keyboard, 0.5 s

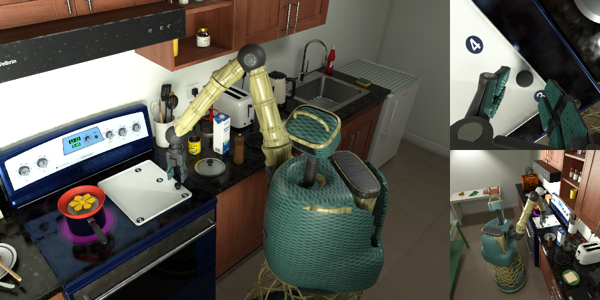R -207 1140 1432, 0 100 0, 96 0 -28, 56. Base. Camera 1224, 1 57 82, 100 -2 0

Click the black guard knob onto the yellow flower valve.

> f26
